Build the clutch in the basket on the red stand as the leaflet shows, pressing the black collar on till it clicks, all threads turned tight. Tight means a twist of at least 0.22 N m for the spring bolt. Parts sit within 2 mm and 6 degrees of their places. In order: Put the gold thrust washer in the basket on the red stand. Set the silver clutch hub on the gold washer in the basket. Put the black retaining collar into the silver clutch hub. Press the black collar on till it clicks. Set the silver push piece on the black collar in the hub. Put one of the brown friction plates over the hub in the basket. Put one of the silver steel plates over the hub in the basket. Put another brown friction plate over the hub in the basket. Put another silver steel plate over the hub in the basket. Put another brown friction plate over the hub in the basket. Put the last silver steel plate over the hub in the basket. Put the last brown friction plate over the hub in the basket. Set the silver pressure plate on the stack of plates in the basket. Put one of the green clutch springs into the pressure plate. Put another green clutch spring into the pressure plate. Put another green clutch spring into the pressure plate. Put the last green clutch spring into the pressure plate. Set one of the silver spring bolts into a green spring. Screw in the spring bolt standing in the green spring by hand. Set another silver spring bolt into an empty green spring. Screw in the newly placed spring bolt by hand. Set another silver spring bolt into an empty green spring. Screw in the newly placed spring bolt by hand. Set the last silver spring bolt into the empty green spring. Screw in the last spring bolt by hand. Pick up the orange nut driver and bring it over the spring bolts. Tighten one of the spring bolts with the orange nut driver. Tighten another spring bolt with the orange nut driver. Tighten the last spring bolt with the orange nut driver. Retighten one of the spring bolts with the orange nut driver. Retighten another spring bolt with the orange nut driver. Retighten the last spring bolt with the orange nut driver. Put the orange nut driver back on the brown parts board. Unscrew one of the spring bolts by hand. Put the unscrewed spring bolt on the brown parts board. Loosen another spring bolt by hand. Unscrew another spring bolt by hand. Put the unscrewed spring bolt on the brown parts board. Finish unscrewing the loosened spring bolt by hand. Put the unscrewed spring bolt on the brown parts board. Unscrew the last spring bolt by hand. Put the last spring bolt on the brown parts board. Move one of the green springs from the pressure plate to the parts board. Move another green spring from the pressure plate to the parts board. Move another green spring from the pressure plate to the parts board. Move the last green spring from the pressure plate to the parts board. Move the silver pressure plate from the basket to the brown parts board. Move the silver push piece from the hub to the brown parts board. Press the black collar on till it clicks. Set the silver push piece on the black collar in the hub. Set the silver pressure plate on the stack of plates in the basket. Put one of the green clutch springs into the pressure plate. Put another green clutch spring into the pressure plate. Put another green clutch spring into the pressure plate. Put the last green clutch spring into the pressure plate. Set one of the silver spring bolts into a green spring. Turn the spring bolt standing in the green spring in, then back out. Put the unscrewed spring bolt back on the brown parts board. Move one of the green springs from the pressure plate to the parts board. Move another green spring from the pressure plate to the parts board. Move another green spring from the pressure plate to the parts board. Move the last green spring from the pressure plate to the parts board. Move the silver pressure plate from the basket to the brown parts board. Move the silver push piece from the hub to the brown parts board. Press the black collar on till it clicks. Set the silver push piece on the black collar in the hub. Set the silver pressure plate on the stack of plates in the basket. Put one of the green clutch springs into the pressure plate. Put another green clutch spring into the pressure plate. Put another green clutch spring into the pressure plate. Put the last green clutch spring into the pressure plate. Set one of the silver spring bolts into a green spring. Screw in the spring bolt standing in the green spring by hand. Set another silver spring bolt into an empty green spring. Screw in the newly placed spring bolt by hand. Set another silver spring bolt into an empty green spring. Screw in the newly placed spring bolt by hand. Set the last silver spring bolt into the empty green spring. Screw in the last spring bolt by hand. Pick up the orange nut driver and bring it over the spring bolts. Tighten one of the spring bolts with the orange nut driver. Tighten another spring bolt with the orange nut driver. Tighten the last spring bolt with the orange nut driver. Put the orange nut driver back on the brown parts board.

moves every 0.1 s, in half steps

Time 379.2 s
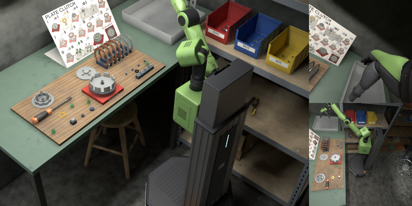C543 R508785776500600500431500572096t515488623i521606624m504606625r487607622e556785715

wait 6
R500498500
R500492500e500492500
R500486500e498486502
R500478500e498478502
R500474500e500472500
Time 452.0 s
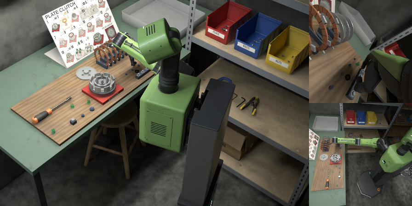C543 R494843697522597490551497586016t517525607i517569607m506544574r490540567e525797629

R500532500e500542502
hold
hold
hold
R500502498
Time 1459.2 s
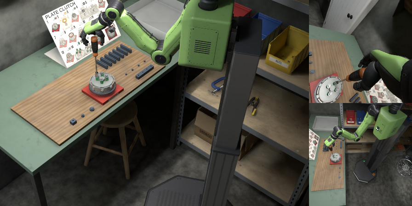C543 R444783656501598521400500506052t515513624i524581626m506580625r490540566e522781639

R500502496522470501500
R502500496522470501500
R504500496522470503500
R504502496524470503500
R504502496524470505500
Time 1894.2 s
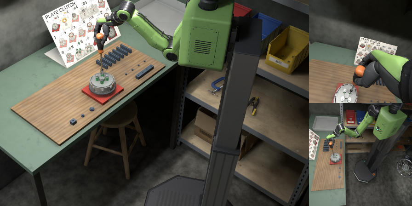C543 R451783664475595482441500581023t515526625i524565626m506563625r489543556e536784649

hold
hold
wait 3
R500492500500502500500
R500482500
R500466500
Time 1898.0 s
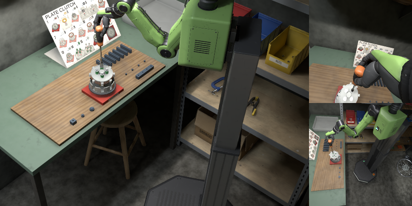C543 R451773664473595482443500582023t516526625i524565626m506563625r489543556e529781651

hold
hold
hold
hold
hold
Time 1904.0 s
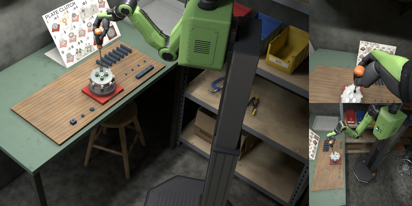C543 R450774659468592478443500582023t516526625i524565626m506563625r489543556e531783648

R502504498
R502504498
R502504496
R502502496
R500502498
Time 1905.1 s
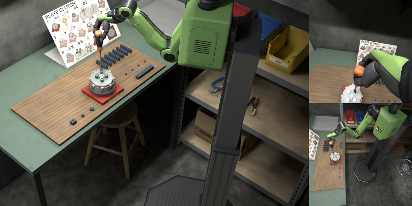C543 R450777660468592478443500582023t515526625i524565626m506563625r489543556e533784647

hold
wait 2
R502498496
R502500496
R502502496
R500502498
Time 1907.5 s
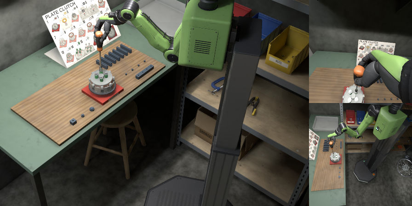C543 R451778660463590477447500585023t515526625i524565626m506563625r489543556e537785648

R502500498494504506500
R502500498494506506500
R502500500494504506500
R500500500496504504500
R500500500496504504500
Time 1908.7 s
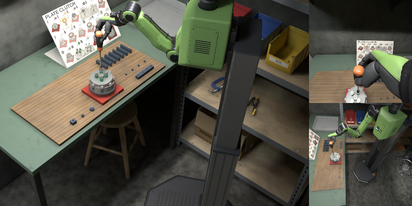C543 R451778661458587477451500587023t515526625i524565625m506564625r489543556e540786648

R498498500502496496500
R498500500502496494500
R498500500502496494500
R500500500502496494500
R500500500502496494500
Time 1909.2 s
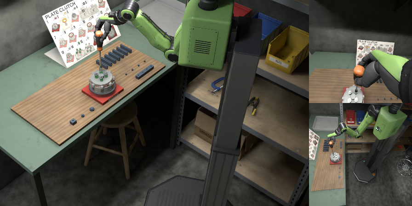C543 R451778661463590478448500586023t516526625i524565625m507564625r489543556e537785649

R498500500502494494500
R498500500502494494500
R498500500502494494500
R500500500502496494500
R500498500502494496500
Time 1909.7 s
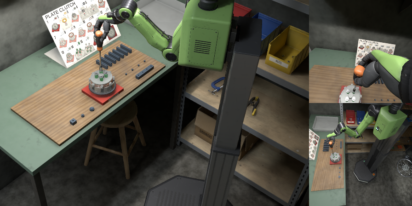C543 R451778662469593479445500584023t516526625i524565625m507564625r489543556e535784649

R500498500504494496500
R498500502504494494500
R498500502502496494500
R498500500502496496500
R500504498
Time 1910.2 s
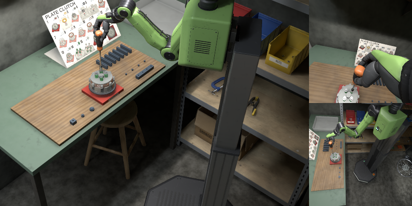C543 R450779663473594481442500581023t517526625i525565625m507563626r489543556e533783649

R500502498
hold
hold
hold
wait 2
R500502498
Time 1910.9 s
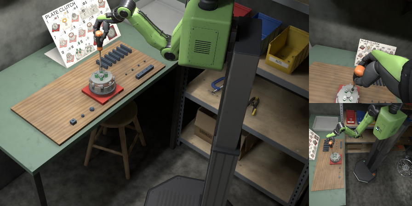C543 R450779663473594481442500581023t517526625i525565625m507563626r489543556e533783649

hold
hold
hold
R500500500500498496500t503527490i498487496m499489495
R498500500502496496500t503530489i497486496m499487494
R498500498502494496500i497485496
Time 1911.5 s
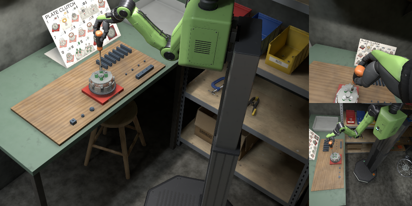C543 R450779663474595482441500581022t517527625i524565625m506563625r489543556e533783649

R498500496502494496500
R500500498502494494500
R500500498502494494500
R498500498502494496500
R498502498502494496500
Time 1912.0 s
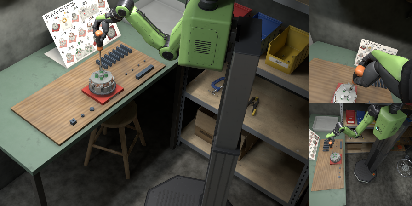C543 R450779663479596483437500578022t517527625i524565626m506563625r489543556e531783649

R498502498502494496500
R500500498502494494500t501530488
R500500498502494494500
R498502498504492494500
R498502498504492496500
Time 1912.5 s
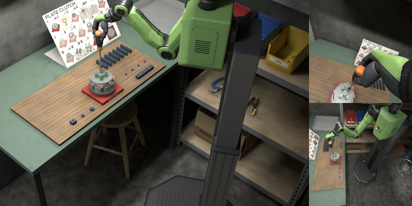C543 R450779663483597485433500574022t518527624i524566626m506563625r489543556e530782649

R500502498502494496500
R500502496502494496500t500529489
R498500498502492494500
R498500498502492494500
R500502498502494496500
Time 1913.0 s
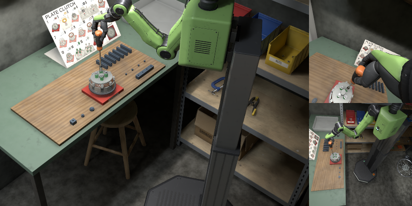C543 R450779663487598487429500571022t518527624i524566626m506563625r489543556e528782649

R500502498t499529489
hold
hold
hold
Rt498529489i499484495
hold
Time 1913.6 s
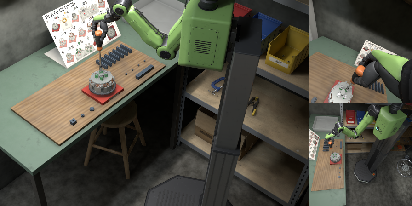C543 R450779663487598487429499570022t518527624i524566626m506563625r489543556e528782649

hold
R500502498500496498500
R500500498502496496500
R500500498502494496500t497529489i497485496
R500500498502494496500
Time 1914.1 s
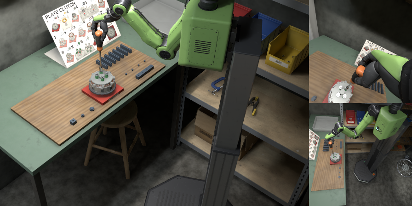C543 R450779663489599488427500569022t516527624i525565626m506563625r489543556e528781649

R500496498504494496500
R500496498504494496500
R500496498504494498500
R500496498504494498500
R500496498504494496500
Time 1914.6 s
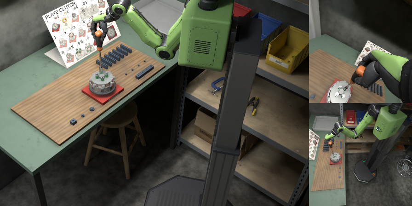C543 R450779663491599490424500565022t516527624i524566626m506563626r489543556e527781648

R500496498502494496500
R500496498502494498500
R502496498502494498500
R502496498502496498500
hold
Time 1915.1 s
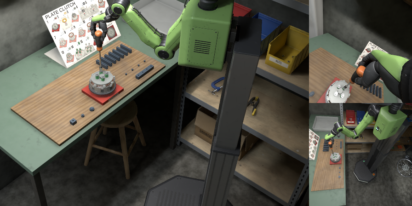C543 R449779663493599492422500562022t515527624i524566626m506563626r489543556e526781648

R502496500
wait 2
R502496498498502500500
R502496498498504500500
R504496500496506502500
R504496500496506502500
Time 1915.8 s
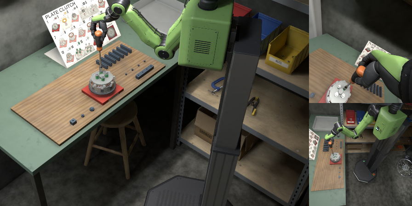C543 R450779663492599490424500565022t515527624i524566626m506564626r489543556e527781648

R504496500496506502500
R502496500496506502500
R502498500496508504500
R502498500496508504500
R504498500496508502500t502528490i498485495m499486493
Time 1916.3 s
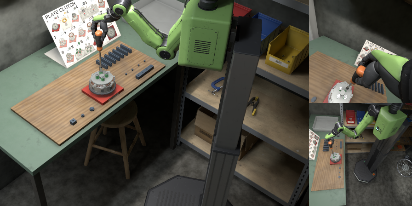C543 R450779663487598488428500570022t513528624i524565626m506564626r489543556e528782649

R502498500496508502500
R502498500496508504500
R502498500496508504500
R504498500496506504500
R502496500496508504500
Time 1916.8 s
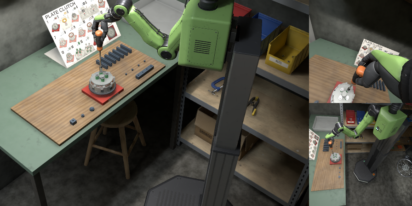C543 R450779663483597485433500575022t513527624i525565626m505564625r489543556e530782649

R502498500496508504500t505528490
R502500500496508504500
R502502500496506504500
R502502500496506502500
R500500500498504502500
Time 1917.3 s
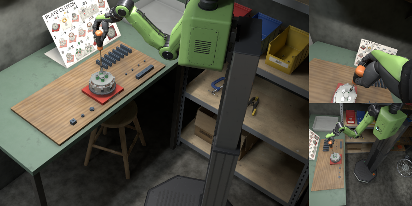C543 R450779663478596483438500579022t514527624i525565626m505563625r489543556e531782649

R500500500
hold
hold
Rt505529489
hold
hold
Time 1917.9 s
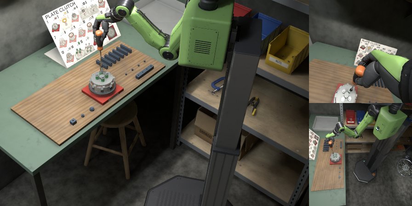C543 R450779663477596482439500579022t514527624i525565626m505563625r489543556e531783649

hold
R500500500
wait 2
R498496500t505526491m501488496
R498492500t505525492i497487496m501489496
R500492500t504523492i497488496m500490496
Rt504522493
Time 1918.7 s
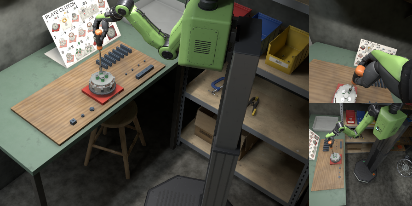C543 R450778663477596483439500579022t515527624i524565626m506563625r489543556e531782650

hold
Rt503521493i498488496m500491496
Rt502521494
Rt502520494m500492497
hold
hold
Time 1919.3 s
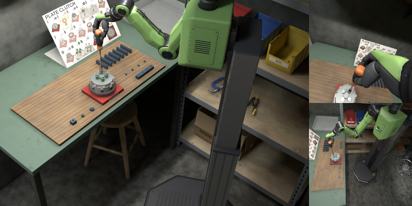C543 R450778663477596483439500579023t516526624i524565626m506563625r489543556e531782650

R496500502
R492500506500502500500
hold
hold
hold
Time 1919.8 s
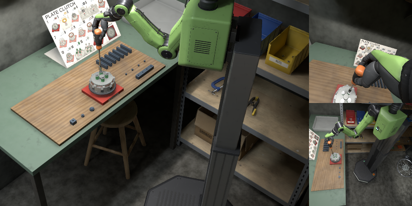C543 R449778664477596483439500580023t516526624i524565626m506563625r489543556e530782650

hold
Rt501520494i499489497
hold
hold
R502500500
R506500502
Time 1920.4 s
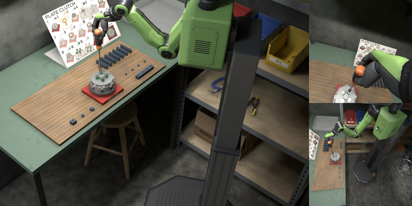C543 R449778664477596483439500580023t516527624i525565626m506563625r489543556e530782650

R504498502500502500500
R502498500
hold
hold
hold
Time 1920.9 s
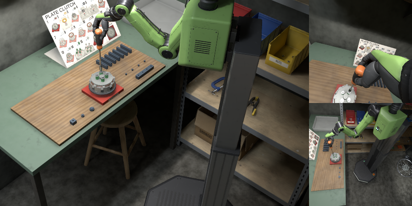C543 R450778665477596483440500580023t516527624i525565626m506563625r489543556e530782650

R500502500
R500504498
R500504498500498500500
R500504498
hold
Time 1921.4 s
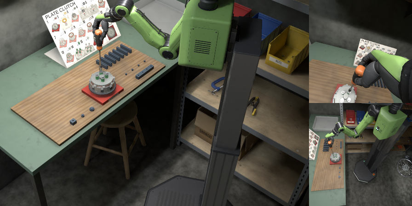C543 R450779664477596483439500580023t516527624i525565626m506563625r489543556e531782650

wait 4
R500502500
R500504500
hold
R502506500
hold
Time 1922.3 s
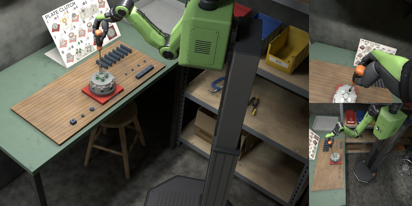C543 R450779664477596483439499580023t516527624i525565626m506563625r489543556e531782650

hold
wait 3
R500506500502496496500
R500504500504494494500
R498504498506490494500
R498504498506488494500
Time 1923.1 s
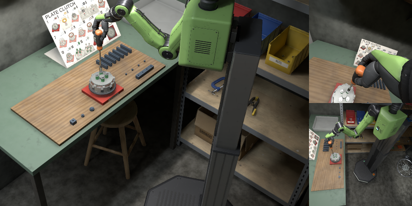C543 R450779664481597485435499576023t516527624i525565626m506563625r489543556e531782650

R498504496506488494500
R498498496506488494500
R498498496508486494500
R500498496508486494500
R500498498506490496500
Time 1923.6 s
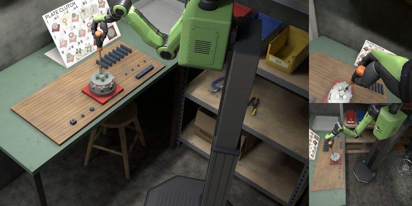C543 R450780663488599489427499569023t516527624i525565626m506564625r489543556e529782649

R500498498504492496500
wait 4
R500500500
hold
hold
R500502500500498498500t502523493i497486496m500490496
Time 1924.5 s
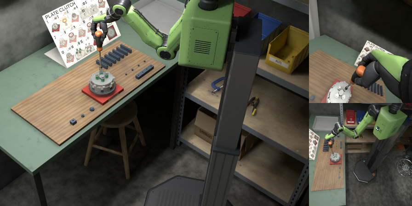C543 R450780663489599490426499567023t516527624i525565626m506563625r489543556e528782649

R500504500t503530489i497483494m499486493
Rt503531488i497482494
R502506500500500496500t503532488i497481494m499485493
hold
R500504502500500498500m500486494
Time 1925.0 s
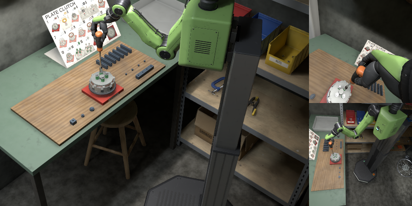C543 R450780663491599490425500566022t516526624i524565626m505562625r489543556e528781648

R500504502498502500500i497482494
R502504502496506502500
R502504502496508504500
R504502502496508504500
R504502502494510504500
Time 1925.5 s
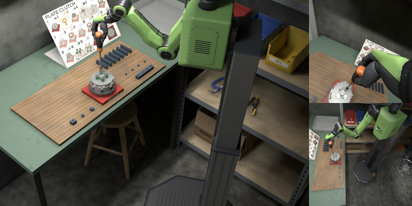C543 R450781663487598487429500571022t515526624i525564626m506562625r489543556e529782649

R502502502494510504500
R502502502494510504500
R502502502494510504500
R502502502494510506500
R502502500494508506500
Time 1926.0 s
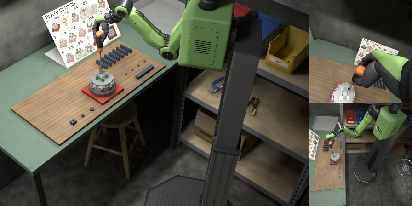C543 R450781664481597484436500577022t515526624i525564626m506562625r489543556e531783649

R502502500494508506500
R502502500494508506500
R502502502494510506500
R502502502494510506500
R502502500494508506500
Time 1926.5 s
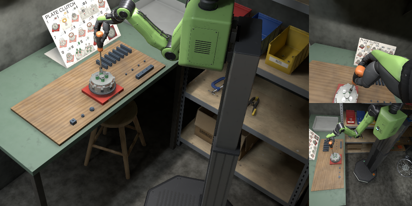C543 R451781664474595481442500582022t515526624i525564626m506562625r489543556e534783650

R502502500494508506500
R502502500496508506500
R500502500496506506500
hold
R498502500498502502500
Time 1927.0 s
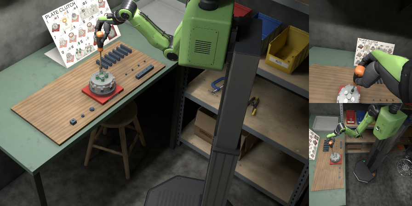C543 R451781664469593480446500584022t514526624i525564626m506563625r489543556e536784650

hold
hold
Rt507533488
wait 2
Rt503517495i498491497m500493497
Rt499500500i500499500m500499500
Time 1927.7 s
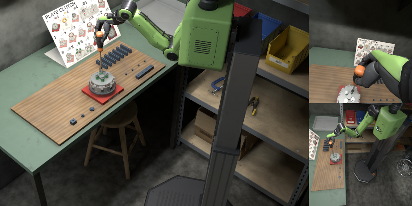C543 R451781664469593480446500584022t514526624i525564626m506563625r489543556e536784650

Rt499499500i500501500m500501500
Rt500498500i500503500m500503500
Rt500497500i500504500m500504500
Rt500494499i500509499m500508500r500499502
Rt501488499i499514499m500515500r501498506
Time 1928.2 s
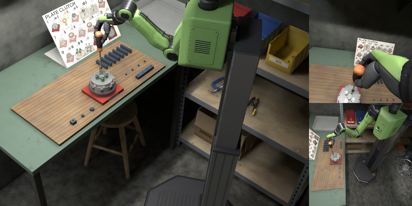C543 R451781664469593480446500584032t514521624i525569626m506568625r489543556e536784650

Rt501491500r501497507
Rr500498506
Rr500499504
Rr500500503
Rt500501500
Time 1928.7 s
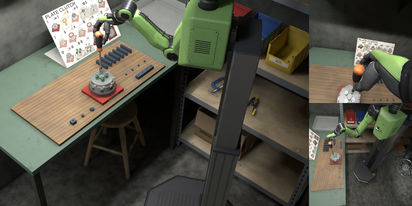C543 R451781664469593480446500584054t515512624i524581625m506581625r490540565e536784650

R500500500502498500500
R500500498504494496500
R498498498505490490500
R494498496509482485500i500499500
R492498496513476483500
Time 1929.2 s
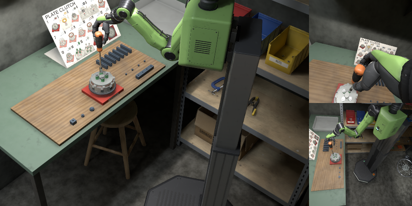C543 R450781663478596483438500579053t515513624i524581625m506581625r490540566e533783649

R492498496517470481500
R494498496517468483500
R494498494517468483500
R494498494517468485500
R496498494517468487500
